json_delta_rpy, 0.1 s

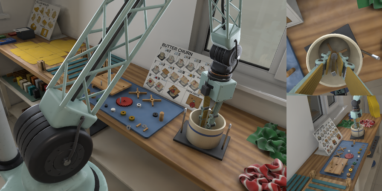R 659 -123 89, 0 0 -100, -43 -90 0, 22. Base. Camera -148 -395 716, 67 53 -53, 65 -76 7

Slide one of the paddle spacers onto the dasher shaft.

{"arm": {"position": {"x": 0.0, "y": -0.2, "z": -0.5}, "grip": 0.19}}
